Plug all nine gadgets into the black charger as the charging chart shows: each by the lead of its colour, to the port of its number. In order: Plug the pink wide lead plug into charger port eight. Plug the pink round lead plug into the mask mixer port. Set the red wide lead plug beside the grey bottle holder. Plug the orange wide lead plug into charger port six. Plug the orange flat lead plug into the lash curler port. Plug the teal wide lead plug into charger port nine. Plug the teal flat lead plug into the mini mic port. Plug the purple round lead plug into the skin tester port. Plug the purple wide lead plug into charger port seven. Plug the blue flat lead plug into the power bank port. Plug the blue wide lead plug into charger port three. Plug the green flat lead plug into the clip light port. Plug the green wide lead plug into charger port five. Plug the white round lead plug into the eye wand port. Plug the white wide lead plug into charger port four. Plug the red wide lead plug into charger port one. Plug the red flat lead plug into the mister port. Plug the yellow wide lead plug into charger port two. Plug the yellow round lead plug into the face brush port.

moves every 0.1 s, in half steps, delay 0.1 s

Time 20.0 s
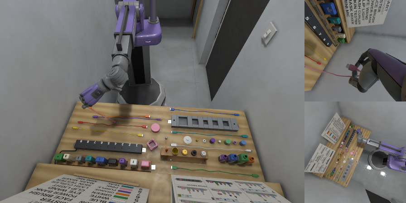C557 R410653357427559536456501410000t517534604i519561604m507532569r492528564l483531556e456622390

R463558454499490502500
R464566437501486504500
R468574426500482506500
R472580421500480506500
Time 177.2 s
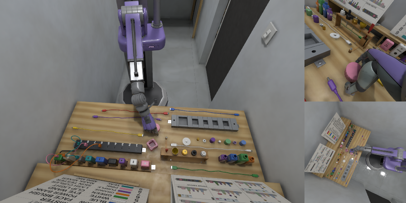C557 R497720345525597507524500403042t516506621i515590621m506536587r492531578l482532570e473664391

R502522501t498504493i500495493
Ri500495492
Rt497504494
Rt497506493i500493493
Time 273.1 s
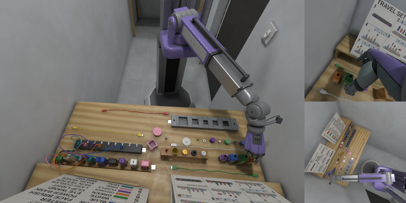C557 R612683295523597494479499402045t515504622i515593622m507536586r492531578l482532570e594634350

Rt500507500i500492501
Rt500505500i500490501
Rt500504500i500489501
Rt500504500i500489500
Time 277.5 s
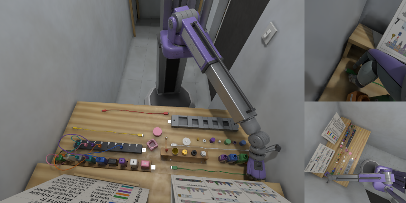C557 R625717275524597493479498402006t515530622i516565623m506537587r492531578l482532570e606665329

R500506500
R499504502
Rt500504500i500496499
R498504499t500505500i500495499
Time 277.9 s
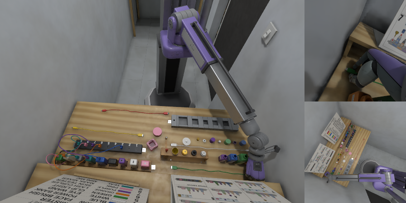C557 R626719275524597493479498402006t515530622i516565623m506537587r492531578l482532570e607666329

Ri500497499
Rt500505500i500502501
Rt500505500
Rt500505500
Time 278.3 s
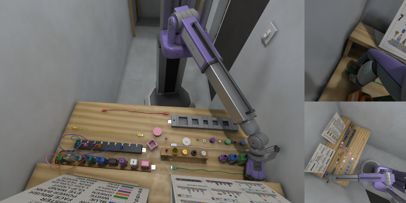C557 R626719275524597493479499402002t515532622i516562622m506537587r492531578l482532570e607666328

Rt500506500i500499500
Rt500507499i501496499
Rt500507499i501495499
Rt499507499i500497499
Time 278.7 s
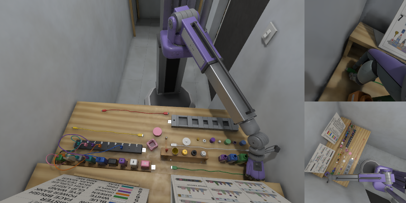C557 R626719275524597493479499402000t516535623i516563622m506537587r492531578l482532570e607666328

Rt500505498i499501500r500500499
Rt500509496i500497500m500498497r500499496l501500497
R498506499t501510495i501495499m500498496l502499496
Rt500507497i501493499m500498496r500499496
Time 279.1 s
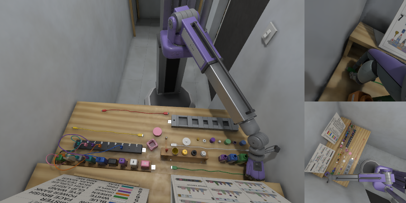C557 R626719275524597493479499402000t516538622i516563622m507536586r492531578l482532570e607666328

Ri501492498m500498496r500499496l502499496
Rt499506498m500498496r500499496l501499496
Rm500499496r500499496
R499500502503500499500m500499496r500499496l501499496
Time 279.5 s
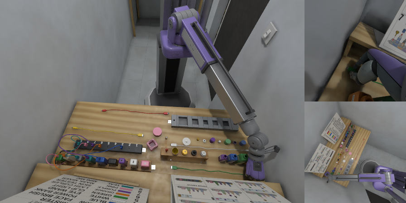C557 R626720274524597493479498402000t516538621i516563622m507534581r492530573l483531564e607666328

R499498504505502497500m500499496r500499496l501500496
R498496506507502498500m500499496r500499496
R498496506507502498500m500499496r500499496
R499496504504502499500t500503499i500496499m500500499r500500499
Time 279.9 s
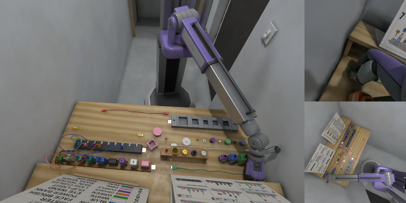C557 R626720275525597495478501402000t515538621i516563622m507533577r492529569l484530560e606665328

R497498503503500499500t501500500i500501500m500500502r500501502l500500502
Rl500500502
Rt501500500i500501500
Rt500499500i500501500
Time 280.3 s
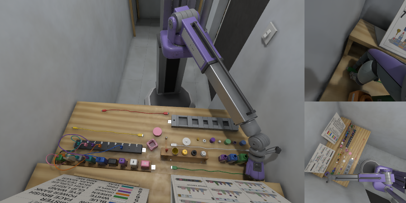C557 R626720275526597498478504403000t516537622i516564622m507533577r492529570l483530560e606665327

hold
R499500502t500503499i500502500m500503508r499502507l499502510
Rt500504499m500502505r499501504l499502507
Rm500501502r499501501l500501504
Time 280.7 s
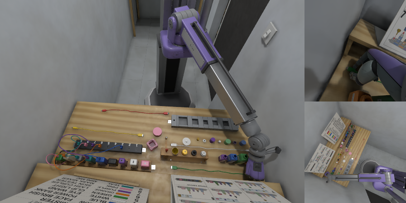C557 R626720275526597498478504403000t516537621i516565622m507533579r492529571l483530562e606665327

Rt500504499i500499500m500499497r500499496l501500498
R497498501t500504499i500498500m500499496l501500497
Ri500497500m500499496r500499496l501500497
Rt500505498i500496499m500499496r500499496l501500497
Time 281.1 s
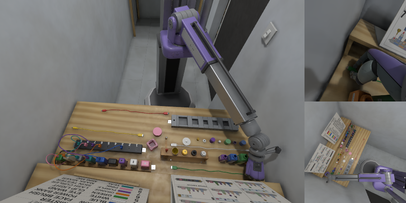C557 R626720276526597498478504403000t516539621i516566622m507534581r492530573l483531565e606665327

Rt500506497i500495499m500499496r500499496l501500497
R497496501t500505498m500499496r500499496l501500496
Rt500503499i501497500m500499496r500499496
Rm500499496
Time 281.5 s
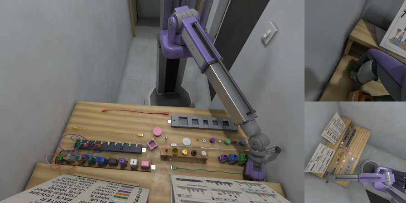C557 R626720275526597498478504403000t516540620i515565622m507533577r492529569l483531561e606665327

R497494501r500500497
R499492502t500504499i500496499m500500499r500501498
R499488504l500500501
R496484505
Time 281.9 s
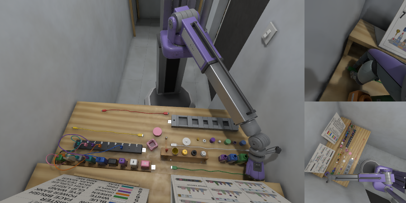C557 R626719275526597498478504403000t516540621i516565623m507532572r492528566l483531558e606664327

R496484505r500501498
Rl501500501
hold
hold
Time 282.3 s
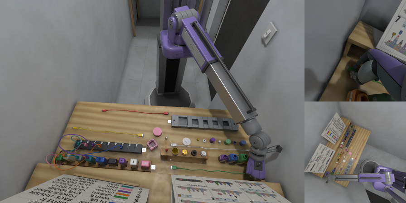C557 R625717276526597498478504403000t516540621i515565622m507533573r492529566l483531558e606662328

R497496501t501508497i501492499m500500499
R497494501t501509497i501491499m500500498r499500498l501500500
R499492502l501500499
R499492504t501509497i502489498m500500498r499500497
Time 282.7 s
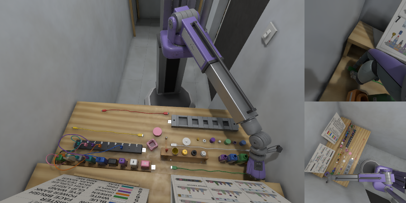C557 R625717276526597498478504403000t516541621i515565623m507533572r492529566l483531558e606662328

Rt501511496i502489497l500500499
Rt501512496
Ri501489498
hold
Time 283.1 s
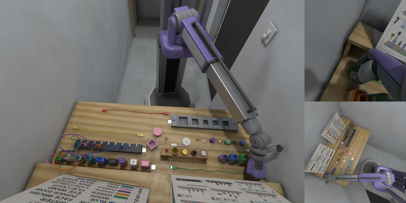C557 R625716276526597498478504403000t516541621i516564623m507533570r492529564l483531557e606662328

R497496501
R497486501t501509497i502489498r500500499
R499476502t501510496i501491498
R499464502t501510496i501492498
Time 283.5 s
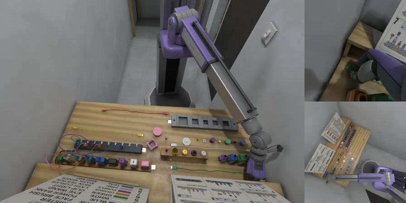C557 R625715276526597498478504403000t515540622i516564622m507533570r492529564l482531556e606661328

R497454501
R496448501i501493499
R491444501t501510496
R478436503
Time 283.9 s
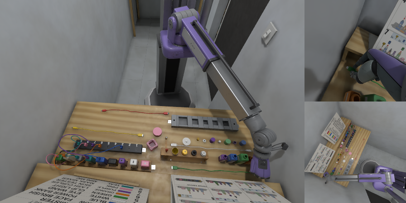C557 R625708276526597498478504403000t515540622i516564622m507533570r492529564l482531556e606653328

R462430506500502500500
R442422508
R429418512498502499500
R418416513498504499500
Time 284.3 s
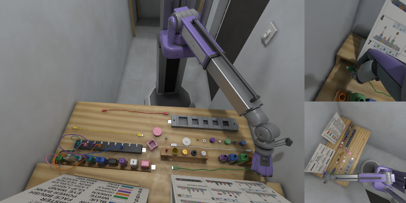C557 R618692277526597498477504403000t515540622i516564622m507533570r492529564l482531556e599641330

R414416511498504499500t501512495i501491498
R413416513498502499500t502514494i502489497
R415414514498502499500t502515494i502487497
R417412515498504499500t502516493i503484496
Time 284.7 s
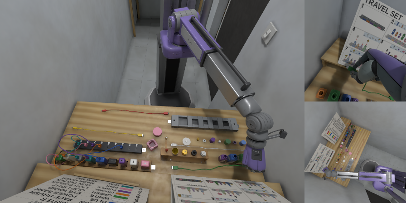C557 R600674279526596496475502403000t516541622i515565623m507533570r492529564l482531556e584626334

R417410515t502518492i502482495
R417408515498502499500i503480495
R417410515498502499500
R415414516498504499500i503481495
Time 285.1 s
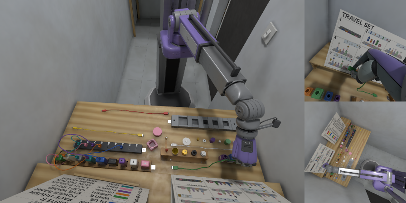C557 R582655282527596494473501404000t516542622i515565623m507533570r492529564l482531556e569610337

R411418513
R412424511t503520490i502483495
R413432507500502500500
R420442505
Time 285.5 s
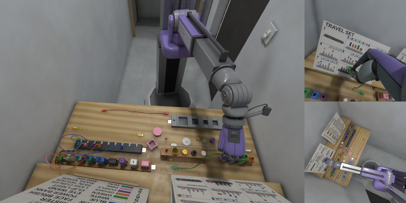C557 R564638284527596492471501404000t516541622i516564622m507533570r492529564l482531556e553595340

R430456502t502516493i503483496
R441466499t501514494i502485496
R454476499t501508497i501491498m500500499
R468484502t501507497i501492498
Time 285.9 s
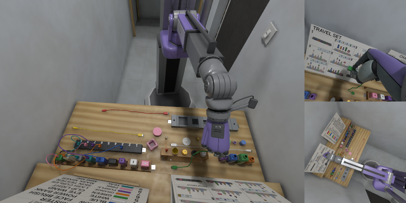C557 R548628284527596492470501405000t516542622i516565623m507533570r492529564l482531556e540587340

R476488503i501492499
R477488501
R472488501l501500501
R470488501
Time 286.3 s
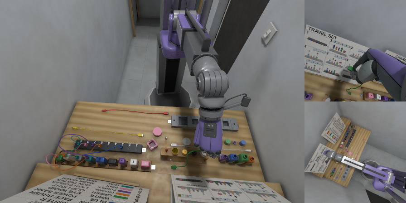C557 R543625283527596492470501405000t516541622i516565623m507533570r492529564l482531556e535584339

R472488501
R483492501
hold
R497498503
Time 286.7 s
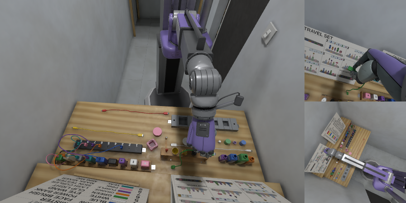C557 R537623283527596492470501405000t516540622i516564623m507533570r492529564l483531557e531583339

hold
hold
R499498502
hold
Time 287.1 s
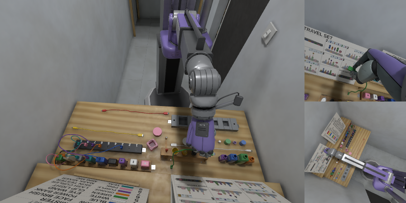C557 R537623283527596492470501405000t516540622i516564623m507533570r492529564l483531557e531583339

R499500502
hold
hold
hold
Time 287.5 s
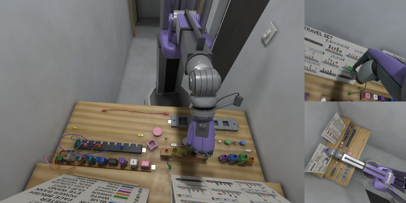C557 R537623283527596492470501405000t516540622i516564623m507533570r492529564l483531557e531583339

R493496502
R489492503
R491476501
R497458503
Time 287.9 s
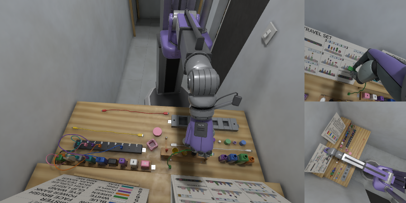C557 R536622283527596492470501405000t516540622i516564623m507533570r492529564l483531557e530583339

R499432502
R499408502
R499390502
R499382504
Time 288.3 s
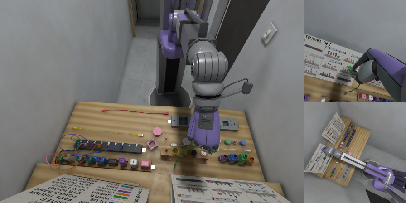C557 R536607283527596492470500405000t516540622i516564623m507533570r492529564l483531557e530571338

R491388508t500510496i501492498m500500501
R481400513t501512495i502490498
R471422518t501514494i502487497
R463448523t501508497i501492499m500500499
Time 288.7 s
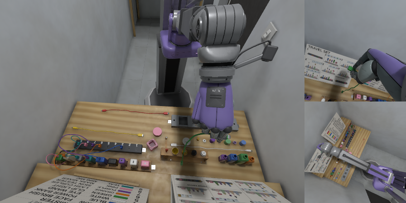C557 R534586284527596492470500405000t515541622i516565623m507533570r492529564l483531557e528550338

R452472530
R442490535
R432498541
R423498546
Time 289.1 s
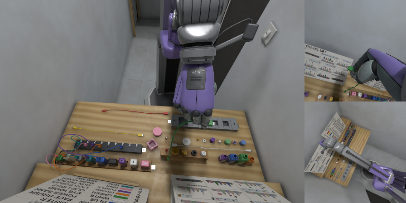C557 R522579291527596492470500405000t516541622i516565623m507533570r492529564l483531557e519544343

R413498553
R405498557
R401498558t501510496i501491498
R398500559t501512496i501489498
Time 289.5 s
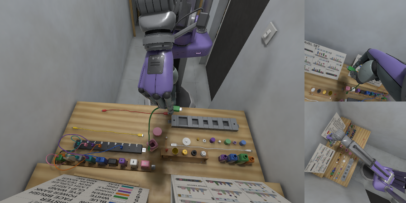C557 R503579301527596492470500405000t516541622i516565623m507533570r492529564l483531557e504544353

R400504560t501513494i501487497
R403510558t501515493i502485496
R403518558t502517493i503483496
R400528560t502518492i503481495
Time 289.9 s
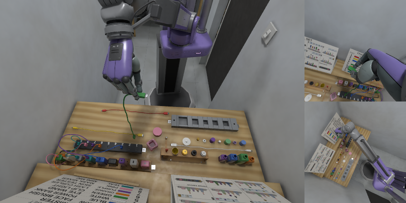C557 R481581314527596492470500405000t516541621i515565623m507533570r492529564l483531557e485546363

R400536560
R401540558
R403544558
R403548558
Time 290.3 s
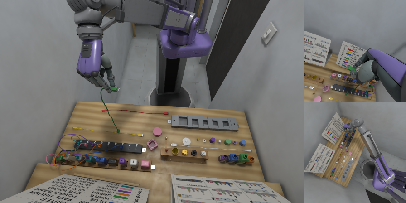C557 R460589326528596492470500404000t516542621i515565623m507533570r492529564l483531557e466552374

R403550558499500502500
R403550556
R403548558
R403544558
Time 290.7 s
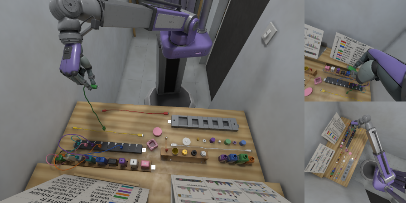C557 R438600338527596491471500404000t516542621i515565623m507533570r492529564l483531557e448562385

R403540558
R405534557
R411526553
R421516547
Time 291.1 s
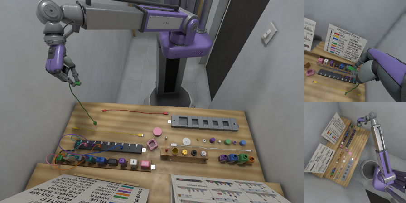C557 R417609350527596491471500404000t516542621i515565623m507533570r492529564l483531557e429570395

R431508542
R440506535
R453514528
R460528525t501515494i502483496l501500500
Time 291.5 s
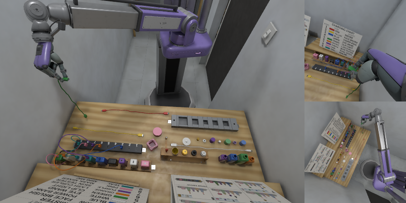C557 R403611357527596491470500404000t516542621i515565623m507533570r492529564l483531557e415572402

R470542520t501509497i502490498
R480552515t500507497i501492498
R491546508i501493499
R499534502t501509496l501500501
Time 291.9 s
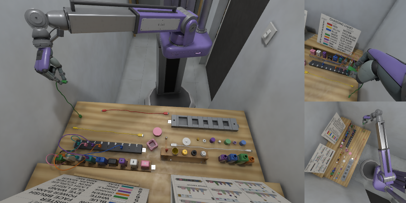C557 R396621362527596491470500404000t515540622i516564622m507533570r492529564l483531556e408579405

R503516499
hold
hold
hold
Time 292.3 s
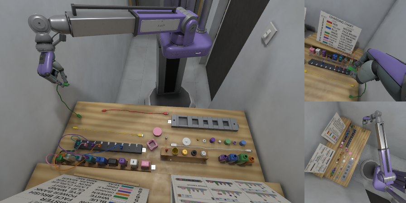C557 R395625362527596492470500404000t515541622i515564623m507533570r492529564l483531556e408584406

hold
hold
R504498499
hold
R504498501
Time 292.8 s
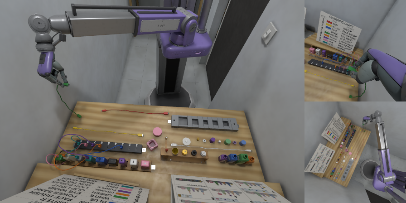C557 R396625362527596492470500404000t515541622i515564623m507533570r492529564l483531556e408584405

hold
hold
R521500501
R544500500
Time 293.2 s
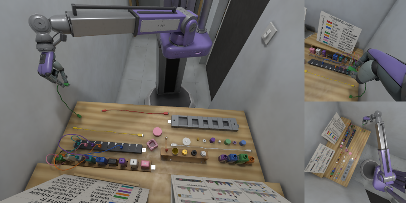C557 R396625362527596492470500404000t515541622i515564623m507533570r492529564l483531556e409584406

R568504499
R582510500
R597518499t501510496i501492498
R609526496t502512495i502490498
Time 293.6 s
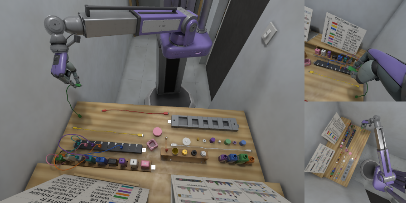C557 R411627362527596491470500405000t515541622i515565623m507533570r492529564l483531556e421585406

R609532496t502513494i502487497
R603538494t502515494i502485497
R597548492501498498500t502516493i502483496
R594560491501496498500t503518492i503480495
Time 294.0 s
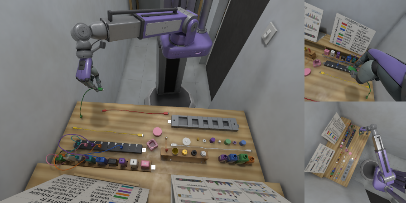C557 R434635361526596491470500405000t516542621i516565623m507533570r492529564l483531556e443592407

R589570492500494500500i503482495
R585576490500494500500
R580582489500494500500t502519491
R573586489500494500500
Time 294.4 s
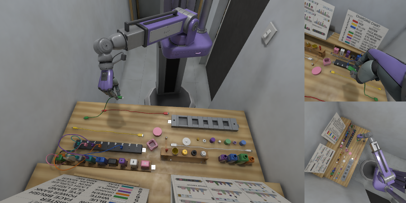C557 R453651359527596493474500403000t516541622i516564623m507533570r492529564l483531556e460605407

R570588492501494498500
R570590494501492498500
R565592494500492500500
R563594496499492502500
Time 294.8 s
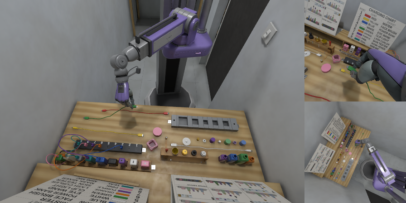C557 R468670357528596495479500402000t516541621i516564623m507533570r492529564l483531556e472621406

R562596497500492500500
R559596499500490500500
R551594498500490500500
R542594499500492500500
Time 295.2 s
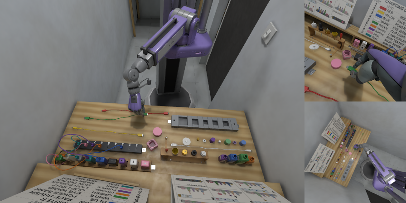C557 R481692356528596496486500401000t516541621i516564623m507533570r492529564l483531556e482638406

R530588499500494500500
R515576501
R506564500
R502552501
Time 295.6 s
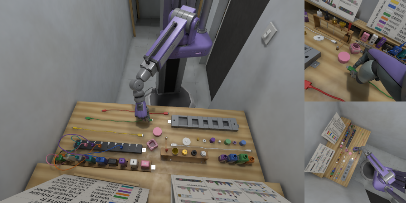C557 R486708356528596497490500401000t516541621i516564623m507533570r492529564l483531556e486654405

R500538500
R499526502t502516493i502485496
R499516502t502510496i501491498
R500510500t501506498i500495499
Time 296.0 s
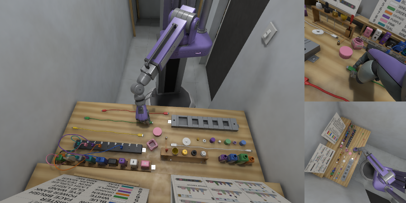C557 R487718356528596497489500401000t516541621i516564623m507533570r492529564l483531556e486662404

Rt500502500i500498500l501500500
R500500500t499500500i500499500r500500501l500500501
Rt500500499i501500500r500500501l500500501
Rt500500499r500500499l500500501
